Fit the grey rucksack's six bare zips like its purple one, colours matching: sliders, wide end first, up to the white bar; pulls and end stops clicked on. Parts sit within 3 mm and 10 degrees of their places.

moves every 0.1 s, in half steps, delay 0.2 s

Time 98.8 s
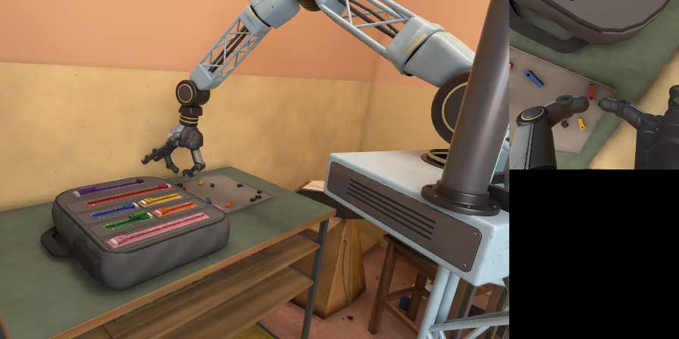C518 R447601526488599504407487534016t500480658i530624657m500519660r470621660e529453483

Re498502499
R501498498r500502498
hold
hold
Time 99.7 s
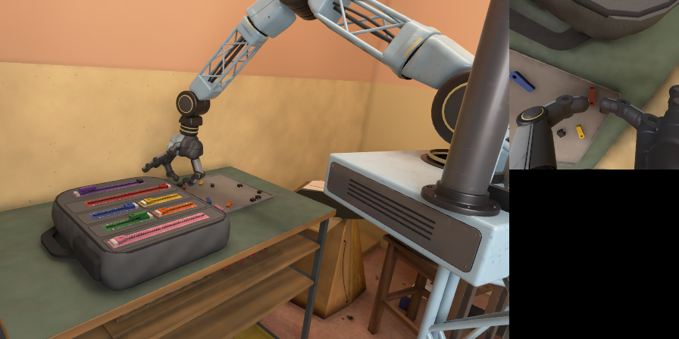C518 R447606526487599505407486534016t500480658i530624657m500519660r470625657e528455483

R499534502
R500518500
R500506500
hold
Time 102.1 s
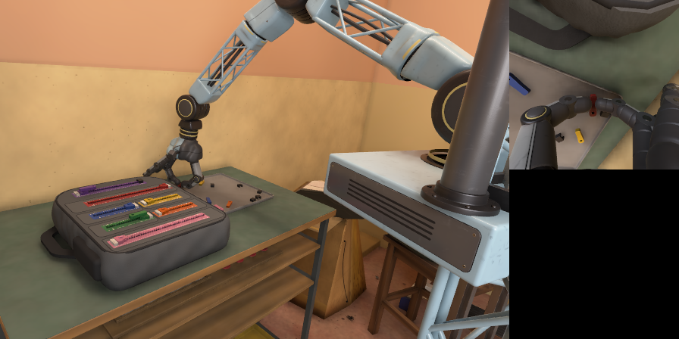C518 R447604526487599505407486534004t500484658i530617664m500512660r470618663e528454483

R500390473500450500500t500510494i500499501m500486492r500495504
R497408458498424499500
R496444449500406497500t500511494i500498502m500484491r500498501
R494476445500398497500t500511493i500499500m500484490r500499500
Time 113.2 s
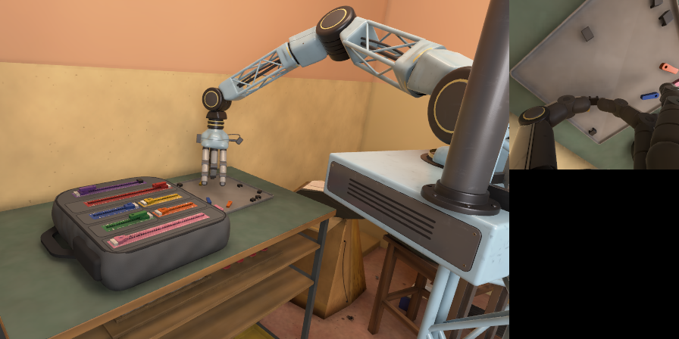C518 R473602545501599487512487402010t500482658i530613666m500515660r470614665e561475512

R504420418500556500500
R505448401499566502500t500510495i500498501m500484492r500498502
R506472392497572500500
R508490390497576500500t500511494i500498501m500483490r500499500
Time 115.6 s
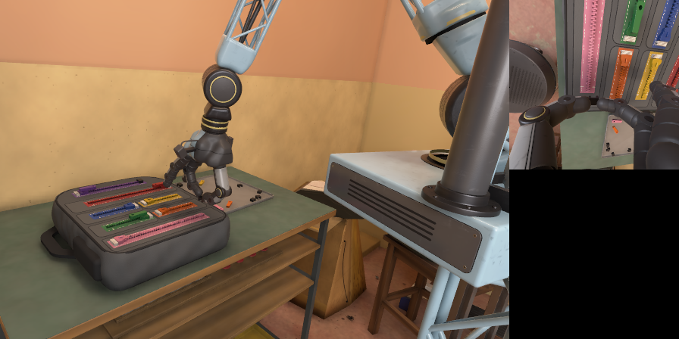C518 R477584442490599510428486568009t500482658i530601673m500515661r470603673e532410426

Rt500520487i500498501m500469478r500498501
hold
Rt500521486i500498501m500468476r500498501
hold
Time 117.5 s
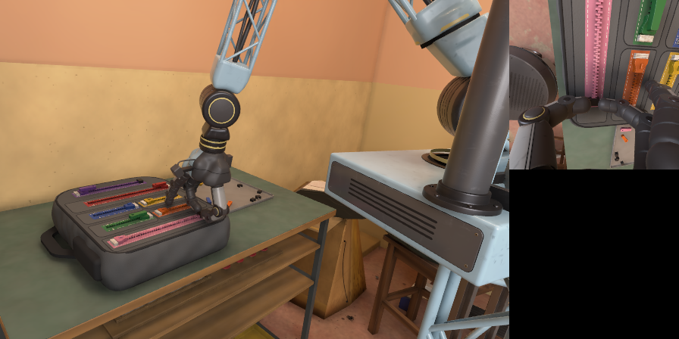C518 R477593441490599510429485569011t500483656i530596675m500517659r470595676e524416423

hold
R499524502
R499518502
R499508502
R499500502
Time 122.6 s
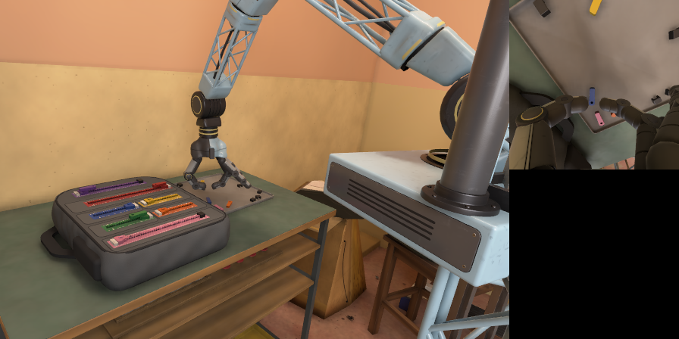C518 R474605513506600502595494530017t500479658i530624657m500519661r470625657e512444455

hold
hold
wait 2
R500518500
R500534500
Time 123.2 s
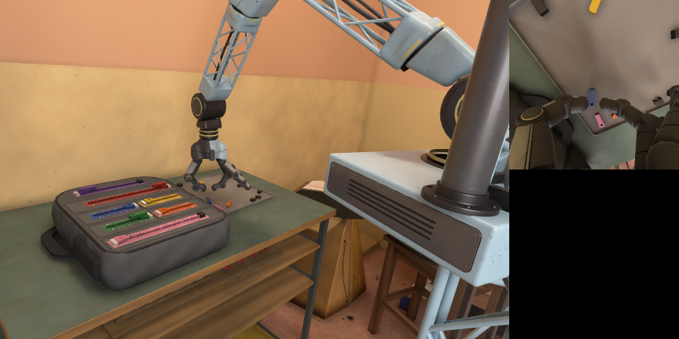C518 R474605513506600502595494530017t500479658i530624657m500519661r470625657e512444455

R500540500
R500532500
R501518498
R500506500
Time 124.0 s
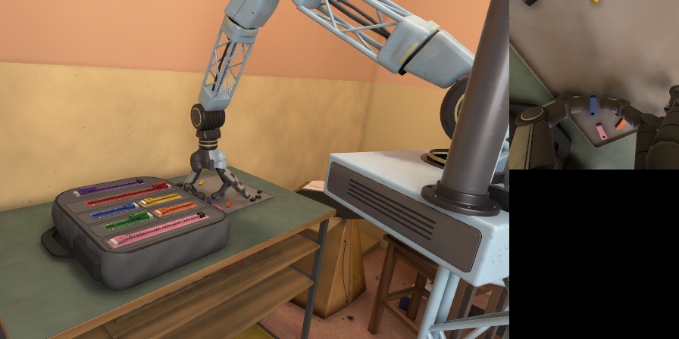C518 R474613513506600502595494530017t500479658i530624657m500519661r470625657e510449457

Rt500504500m500494500
Rt500504500m500494499
Rt500504500m500494500
Rt500500499m500498498
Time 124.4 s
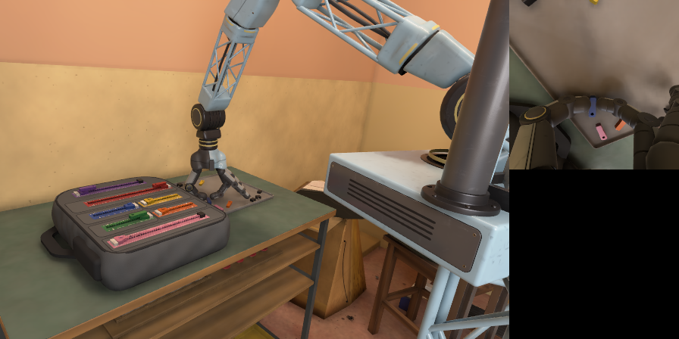C518 R474613513506600502595494530006t500483658i530624657m500512661r470625657e510449457

Rt500501498i500498502m500496497r500497503
Ri500495504r500494505
Rt500503498i500494505m500495498r500492507
Rt500503499i500493505r500493505
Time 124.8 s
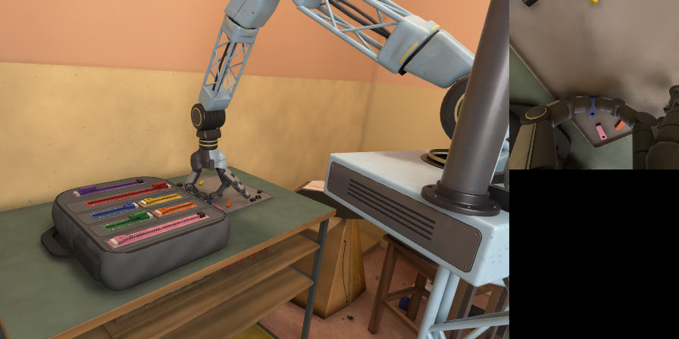C518 R474613513506600502595494530004t500484658i530623658m500511660r470623658e510449457

Ri500494505r500494505
Ri500494504r500495503
R500498500i500495504m500496498r500495504
R500488500i500494504r500497502
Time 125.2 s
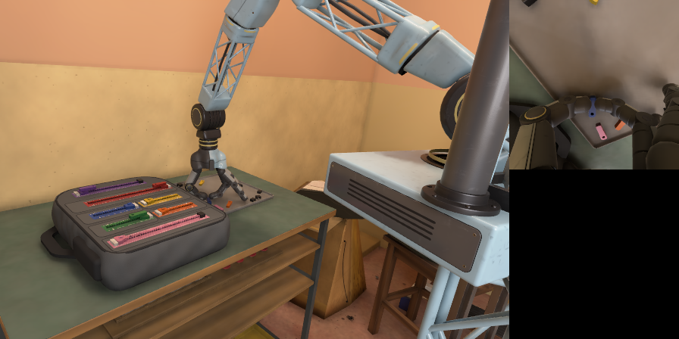C518 R474613513506600502595494530004t500484658i530616664m500511660r470615665e510449457

R500472500r500497502e514478498
R500446500i500495504r500501499
R501424498500496500500
R496398492500486500500i500496503
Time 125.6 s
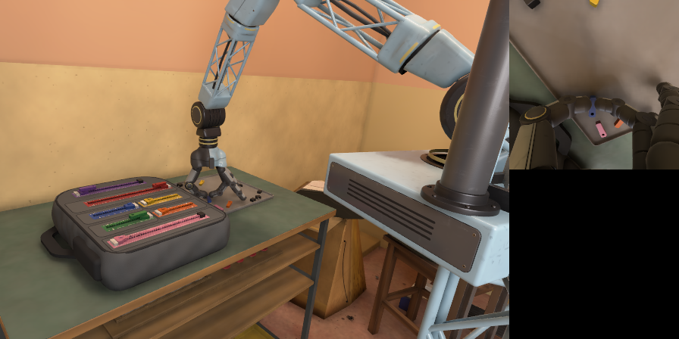C518 R474609513506600502595494529004t500484658i530610668m500511660r470607671e512445456

R491384486500472500500
R486392472501442498500
R479416459500414497500
R472452451500398497500
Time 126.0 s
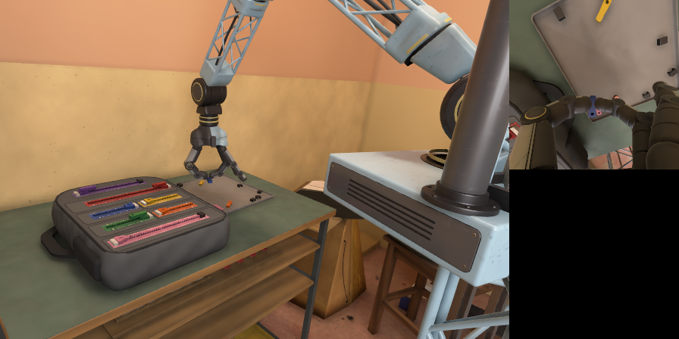C518 R472588511505600503590494543004t500484658i530606671m500511660r470610669e521430449

R472480451502394497500
R472498451501394498500
R470500450501394498500
R472500454501394498500e526492525
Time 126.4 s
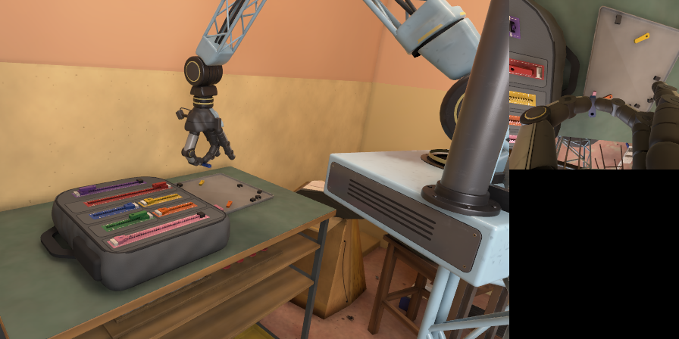C518 R467579501503600508538492592004t500484658i530605671m500511660r470610669e527424448

R472500451503394500500
R473502450502394501500
R472500451500394500500
R473500452500394500500
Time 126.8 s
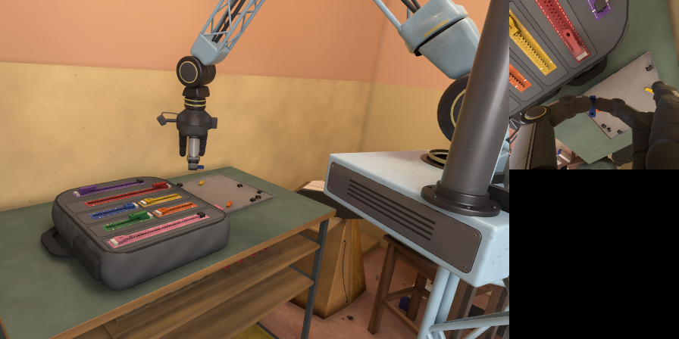C518 R461579491497600509463491592004t500484658i530605671m500511660r470610669e531422453

R473502452500394500500
R473502452499394502500
R471500453499394502500
R471500456499396502500
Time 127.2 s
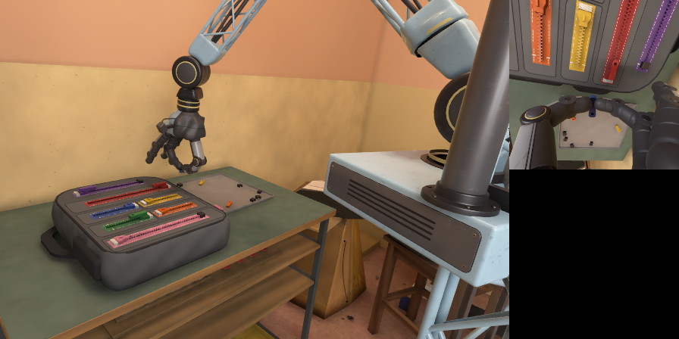C518 R455579481492600505409490540004t500484658i530605671m500511660r470610669e536424461

R472500454499398502500
R474502455499400502500e513544562
R473502457499400502500
R471502455497400500500
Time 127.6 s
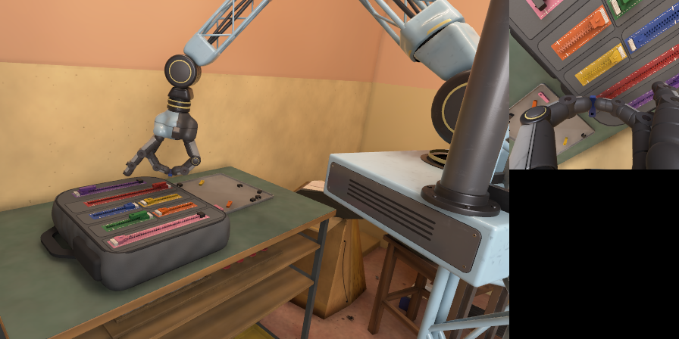C518 R448579471490599497406489467004t500484658i530605671m500511660r470610669e539431472

R471500453497398500500
R471500453499398502500
R471502455499398502500
R471502453498398499500
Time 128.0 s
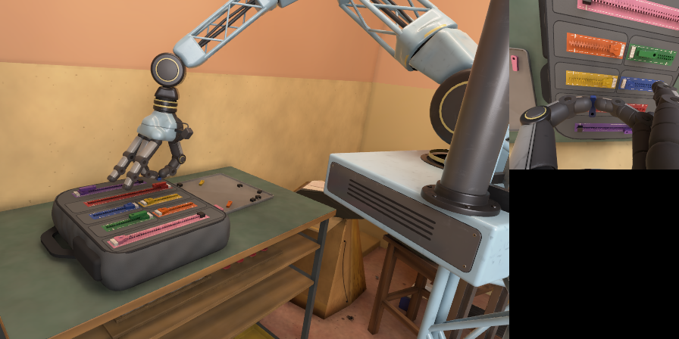C518 R443579463494599490445488418004t500484658i530605671m500511660r470610669e538440480

R471502453498398499500e465564516
R469500451498400499500e461562508
R471500453498400499500
R474510458498414499500
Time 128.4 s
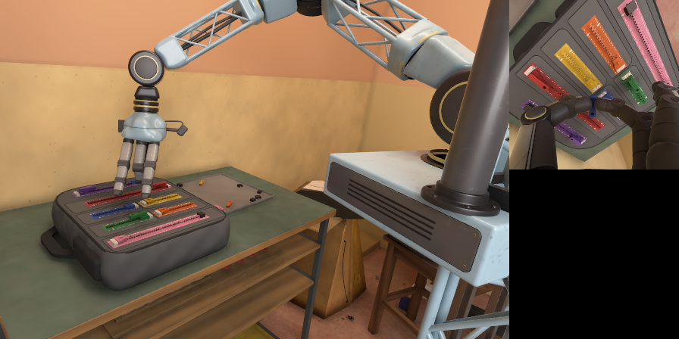C518 R436579452503599487524487404004t500484658i530605671m500511660r470610669e531455486

R483526470500442500500
R492528487500470500500
R498514496
hold
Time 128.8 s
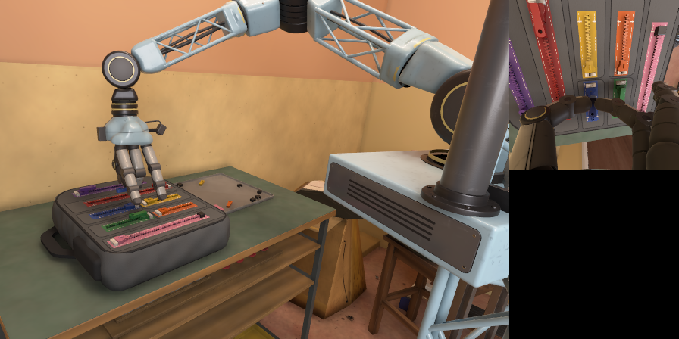C518 R432583445510599490569486429004t500484658i530605671m500511660r470610669e523464484

hold
hold
hold
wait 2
R500518500502498501500
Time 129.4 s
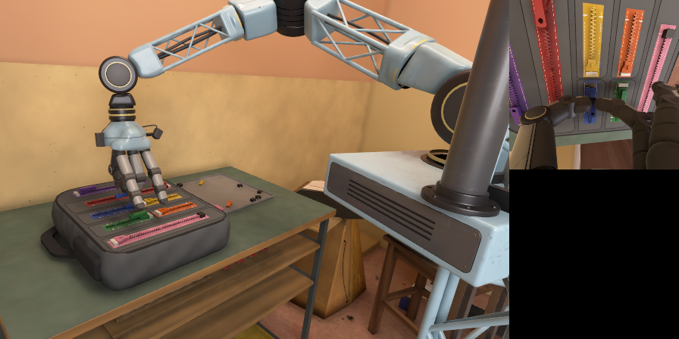C518 R432584445510599490570486430004t500484658i530605671m500511660r470610669e523464484

R500534500500496503500
R500536500
R499524502
R500512500
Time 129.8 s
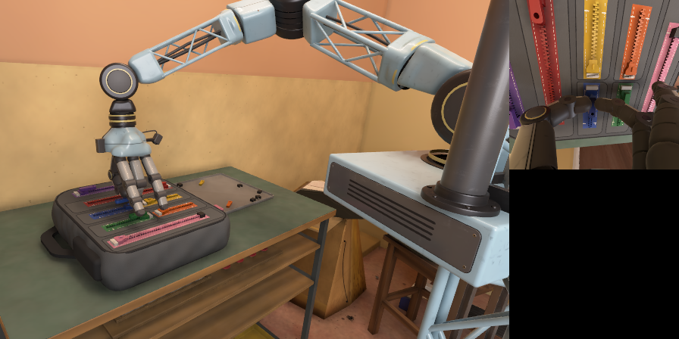C518 R432588445510599491572487432004t500484658i530605671m500511660r470610669e522466484

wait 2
R500508500t500508495i500502498m500488494r500505496
R500514500t500515491i500502499m500477486
R500522500t500522485i500498501m500467476r500503498
R501530498i500493504m500466475r500501499e492522504
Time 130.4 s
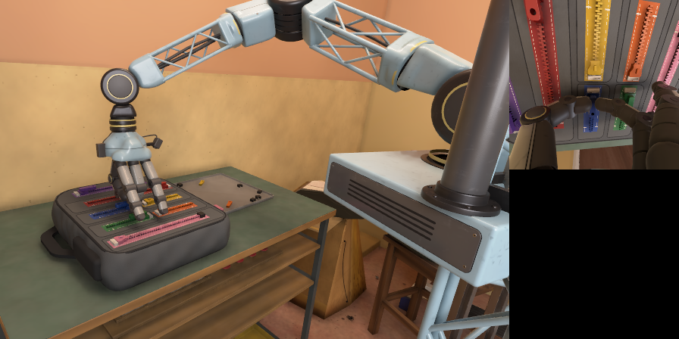C518 R431590445509599491572487432004t500484657i530605671m500511660r470610669e522467484

R501530498t500521486m500465474r500499500
Ri500494503r500498501
Ri500495502r500495503
Ri500495502r500493504
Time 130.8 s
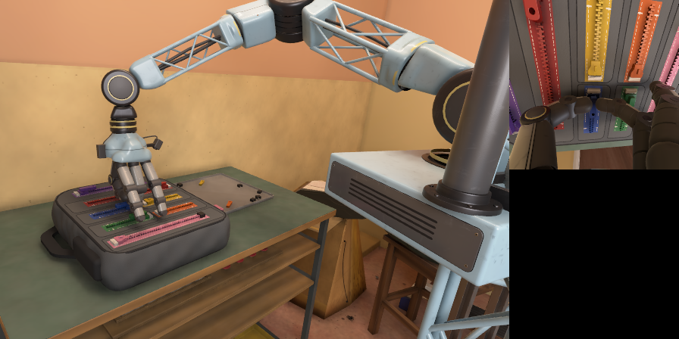C518 R431591445508599491572488431004t500485657i530601674m500513659r470609669e521468485

R501526498
R501518498r500495503
R501508498r500495502
R501500498
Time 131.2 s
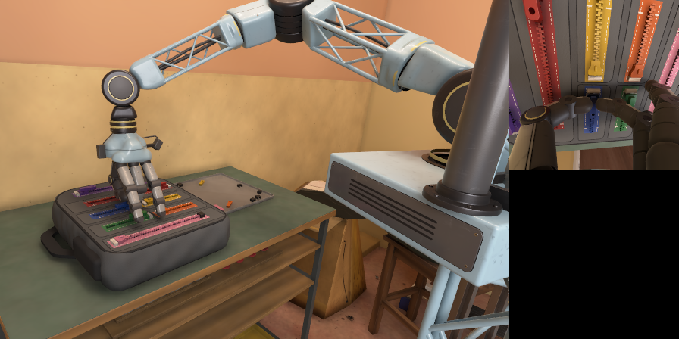C518 R431591445508599491572488431004t500485657i530596676m500512659r470603673e521468485

R501494498
R501492498r500496502
hold
Rt500523483m500467472
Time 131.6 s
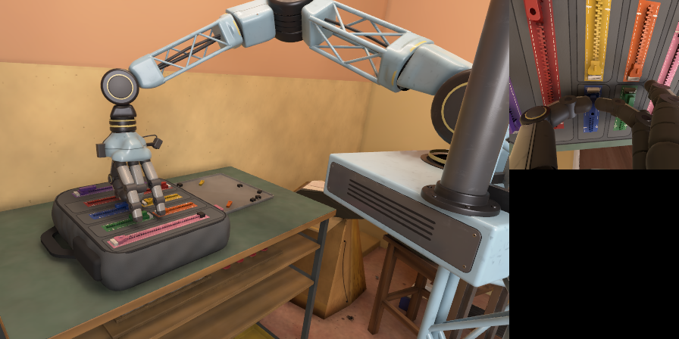C518 R431590445509599491572487432003t500484658i530595676m500511660r470598675e522467484

hold
Rt500518488m500473480
Rt500506496m500490494
Rt500499500m500499500r500501500
Rm500501500
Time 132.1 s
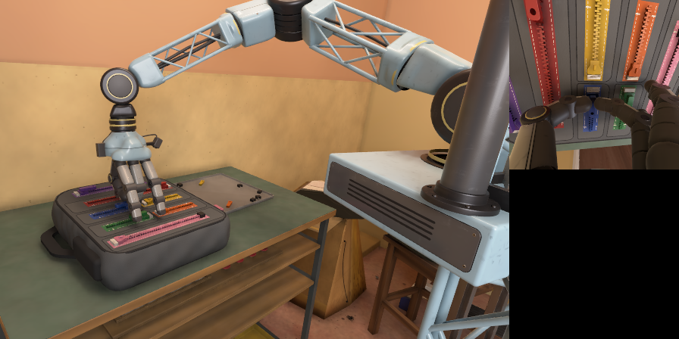C518 R432590445509599491572487432003t500484659i530595676m500510661r470595677e522467484

Rt500499500
Rt500498500m500502500
Rt500497500i500511494m500505500r500510494
Rt500496499i500517491m500507499r500519488
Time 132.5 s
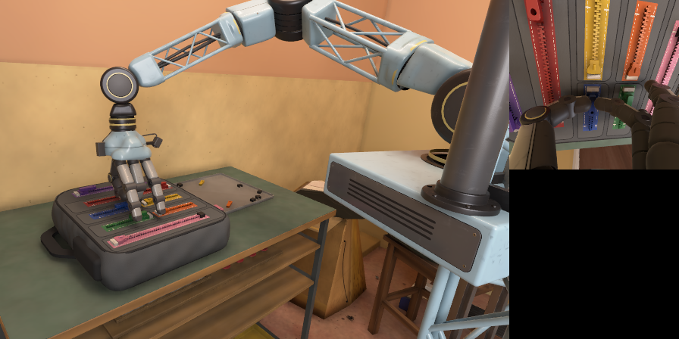C518 R431589445509599491572487432004t500483659i530595676m500511661r470596677e522467484

Rt500498499i500517490m500505499r500520487
Rt500500499i500515490r500516489
Rt500501500i500513490r500511492
Ri500510492r500508494
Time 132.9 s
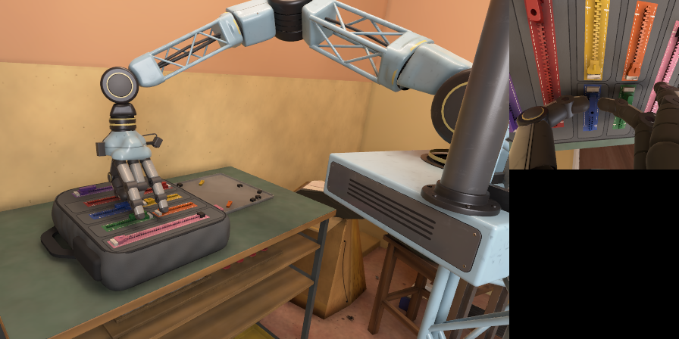C518 R432589445509599491572487432013t500480658i530610668m500516660r470611667e522467484

Ri500506495r500505496
hold
Ri500502499
R500496503
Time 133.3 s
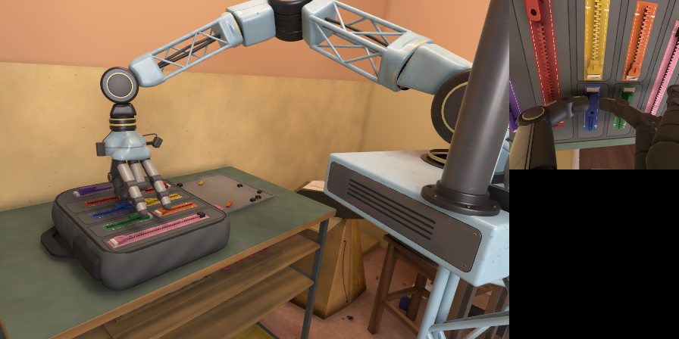C518 R432589445509599491572487432013t500481658i530624658m500517660r470624657e522467484

R502480507500504500500
R505462516500512500500t500499500m500502500
R516460552500538500500r500501499
R528470592500564500500m500501500e559466532
R536486618500580500500t500499500e570470540
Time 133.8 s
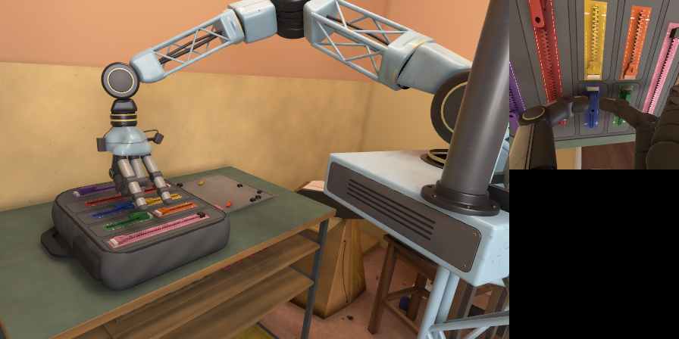C518 R432584447509599490567487427014t500480658i530625657m500518660r470624658e526462486

R537494621500584500500
R536498622498586499500
R537500623500586500500
R539500625500586500500
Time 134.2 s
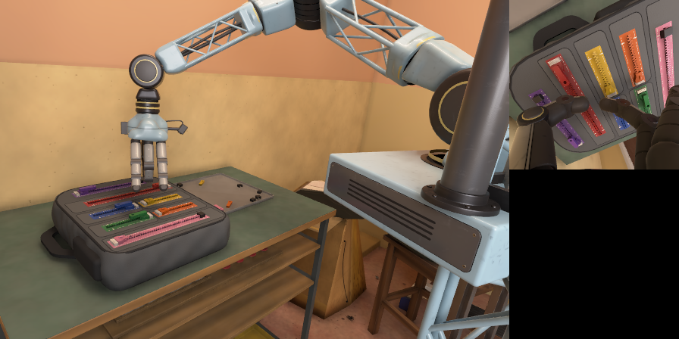C518 R439582470502599487517487402015t500480658i530625657m500519660r470624658e539456493

R537498621499584502500
R537500621499586502500e548482516
R538500622502586501500e539482512
R537498621502586501500
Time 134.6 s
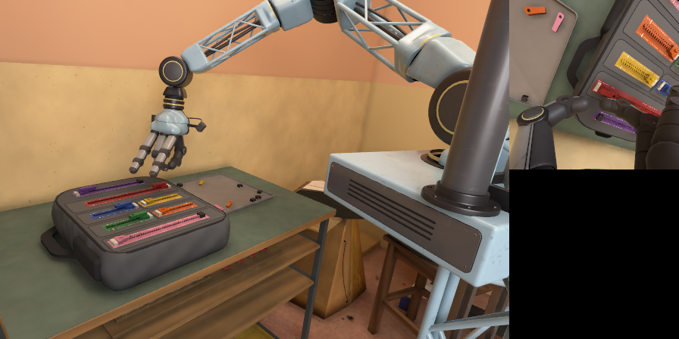C518 R447582495494599487457486411016t500480658i530625657m500519660r470623658e550451496

R537498621500584500500
R535504619500584500500
R535512617502582501500
R532532607502576501500
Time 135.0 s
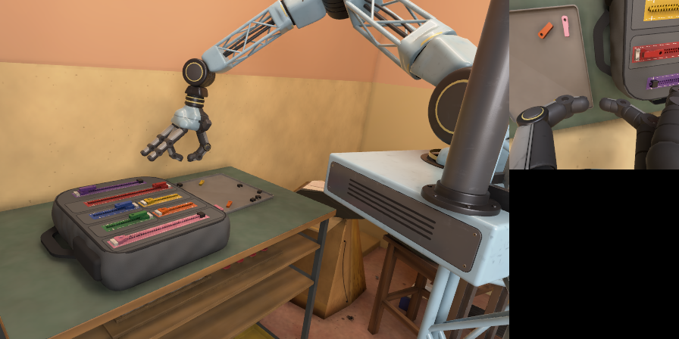C518 R453582518488599492417486447016t500480658i530625657m500519660r470623658e554449497

R527554593502566501500
R519580567500548500500
R513590542503530500500
R507582520503516500500
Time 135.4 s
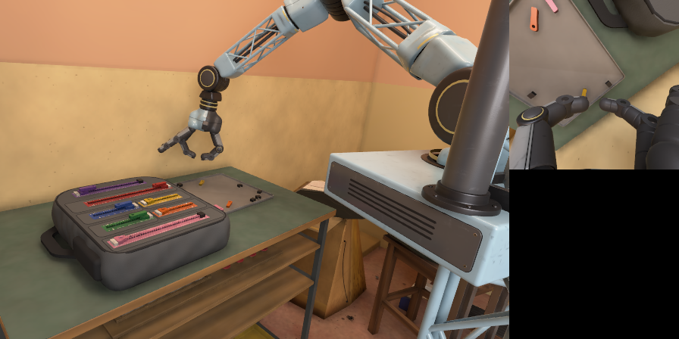C518 R461590542486599500401486503016t500480658i530625657m500519660r470623658e552454499

R501562506
R498532499
R500512497
hold
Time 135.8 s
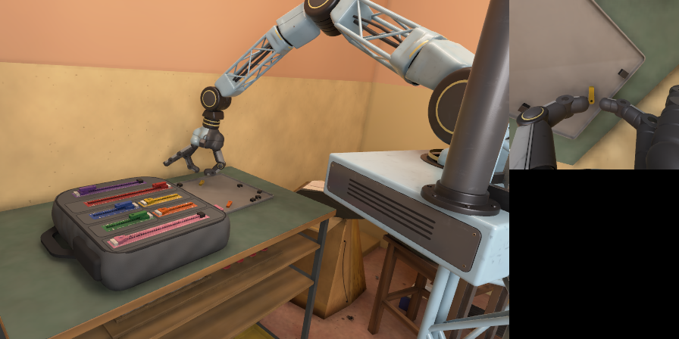C518 R462604547486599502402486514016t500480658i530625657m500519660r470623658e549461501

hold
hold
hold
hold
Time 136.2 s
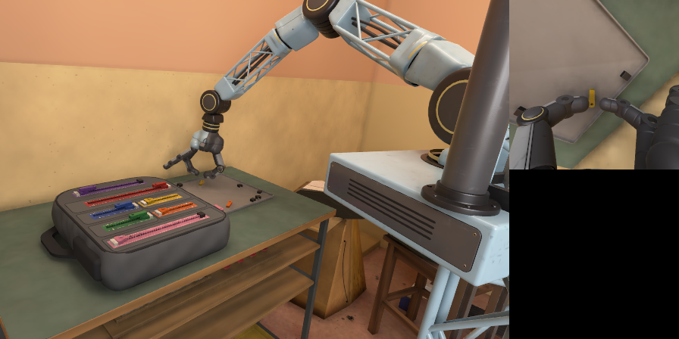C518 R462605546486599502402486513016t500480658i530625657m500519660r470623658e548462501

R499518502500498500500
R498536503500496500500e499534514
R498544503500496500500e498538516
R499536502e496528509
R498518499500498500500e495514504
Re497506500
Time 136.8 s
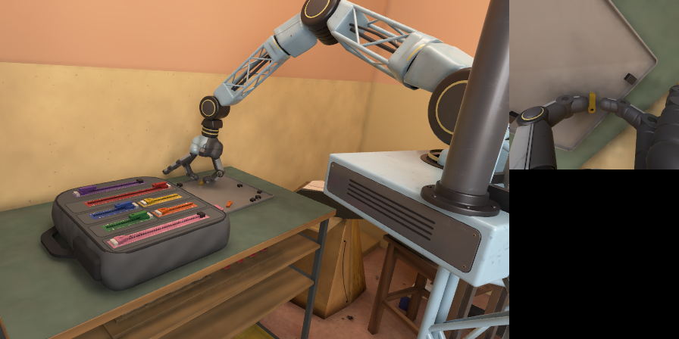C518 R462612547486599502402486511016t500480658i530625657m500519660r470623658e548468504

R500502500
Rt500501501m500498500
Rt500504501m500495500
Rm500495500
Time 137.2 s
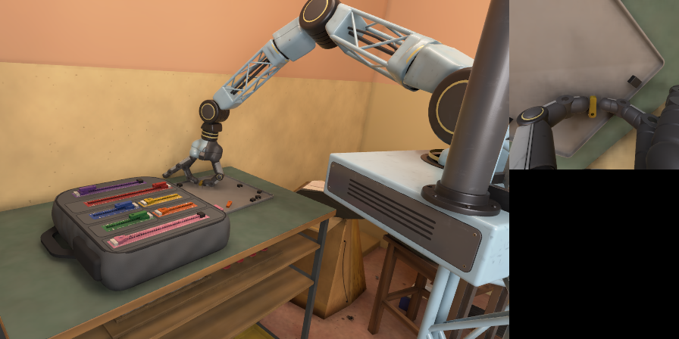C518 R462614547487599501401487510015t500480657i530625657m500519660r470623658e547469504

Rt500504501m500495500
Rt500504500m500495500
Rm500495500
Rt500501499m500495497r500501499
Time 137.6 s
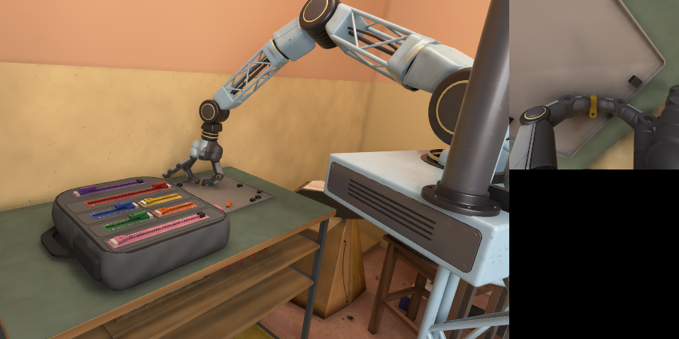C518 R462613547487599501401487510006t500484658i530625657m500513661r470623658e547468504

Rt500501498i500498502r500499501
Ri500497502
Ri500497503r500499501
Ri500498502r500499501
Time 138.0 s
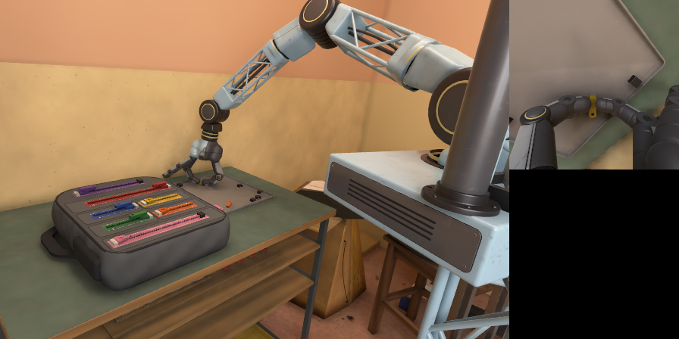C518 R462614547487599501401486510005t500483657i530624658m500512660r470622659e547469504

Ri500496503
Ri500498501r500499501
R500498500
R500488500i500499500
R500476500
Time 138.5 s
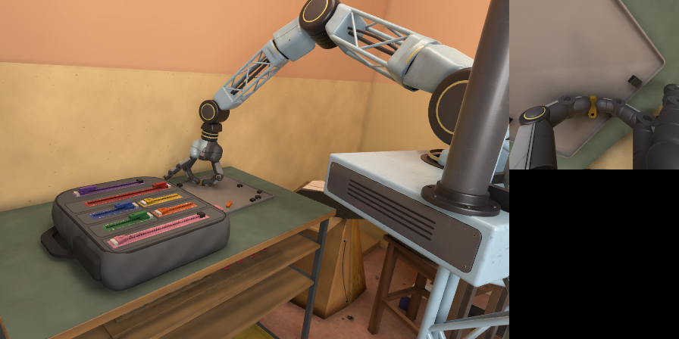C518 R462614547487599501401486510005t500483657i530619662m500512660r470621660e547469504

R501454498t500503499i500499501m500496499
R499434494500502500500t500504499i500499501m500495498r500499501
R496412482500504500500i500498502
R492400461500508500500t500505498m500493497r500498501
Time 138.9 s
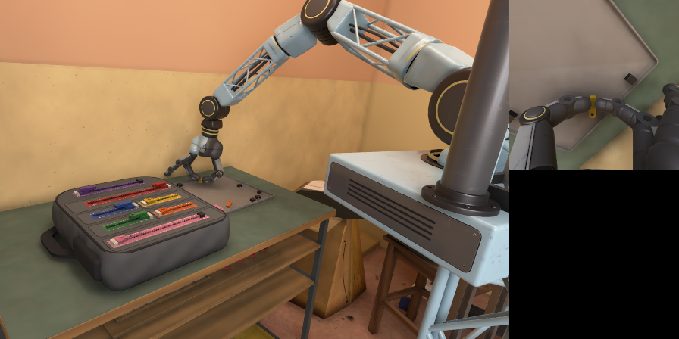C518 R462607547486599502402486511004t500483657i530618662m500511660r470621660e549462502

R485404436500512500500t500506497i500498502m500492496
R482420414500518500500m500491495r500499501
R478448396498522499500t500507497i500498502m500490495r500495503
R476468386498524499500
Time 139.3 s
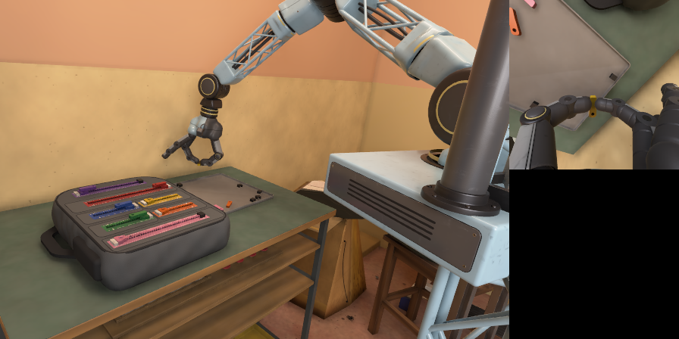C518 R460590539486599503402486516004t500484658i530616664m500511660r470619662e550449495

R474486382498524499500t500508496i500498501m500488494r500497502
R474494382500524500500t500508495i500499500m500487492r500498502
R475498381500524500500e457466430
R473498380497524500500t500509495i500498501m500485492r500497502e459470429
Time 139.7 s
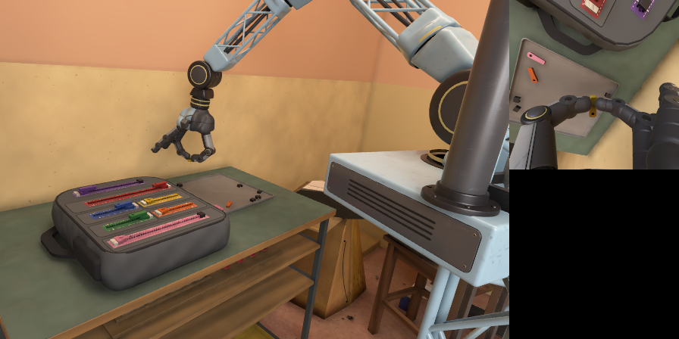C518 R454582514487599505407486534004t500484658i530613666m500511661r470615665e541433476

R475500381497524500500e453472422
R475500381500524500500t500510494m500484491r500498501e451474415
R473500380500524500500t500511494i500498502m500483490
R475500381500524500500
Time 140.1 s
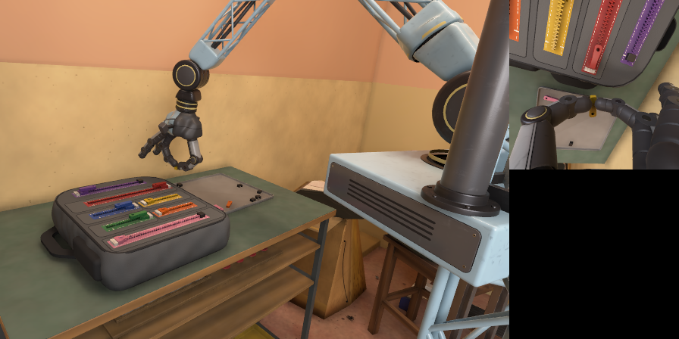C518 R449582489488599507415486550003t500484658i530612667m500511661r470611667e532427460

R475500384498524499500t500512493i500498502m500482489r500498501
R475500391500522500500t500512492i500498501m500481488
R483506417500516500500
R488510446500510500500t500513492m500480487r500498501
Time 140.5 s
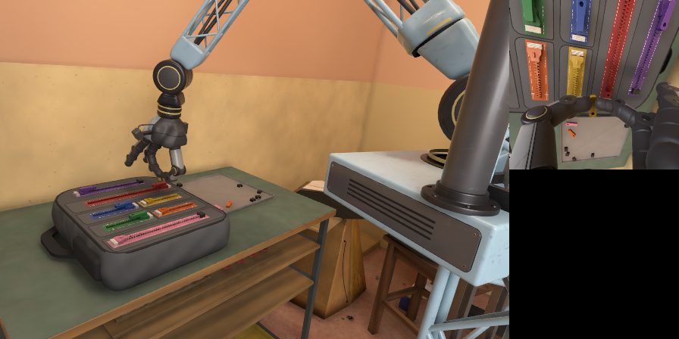C518 R443582465489599509425486564003t500484659i530610668m500511661r470610668e523424442

R495508476t500514491i500498501m500479486
R499504494
Ri500498501m500478485r500498501
hold
